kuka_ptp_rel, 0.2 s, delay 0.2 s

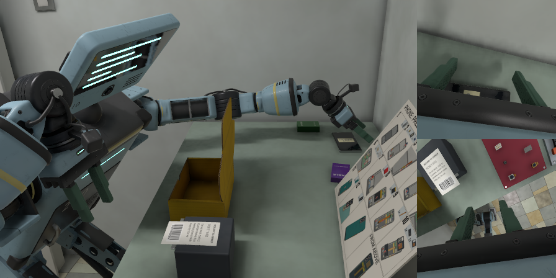R joints 142 55 -52 125 117 -116 80, 390 -246 215, 21 8 -97, -1 -100 -9, 44. L joints 120 46 -59 39 63 -52 5, 791 604 48, 72 19 -67, 27 -96 1, 98. Torso joints 215. Base. Camera 815 -667 577, -39 82 -41, 91 40 -6

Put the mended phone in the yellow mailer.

R: PTP_REL {A1 0.05, A2 0.31, A3 0.20, A4 0.23, A5 0.24, A6 0.02, A7 0.00}
L: PTP_REL {A1 -0.14, A2 0.58, A3 -0.09, A4 1.32, A5 -0.29, A6 -0.28, A7 0.85}
SET_base({forward -0.3, left -0.2, turn_left 0.01})
